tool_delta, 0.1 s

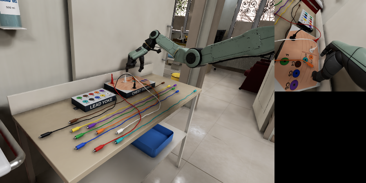R 6 319 1109, -8 98 19, -92 -1 -38, 48, tips 23 12 147, 19 106 150, 8 52 89, -13 49 79. Base. Camera 424, 4 40 92, 100 -9 0

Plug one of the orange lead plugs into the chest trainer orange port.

R500500500500500500531t497477501i500519499m500500499r500500499 B500500500
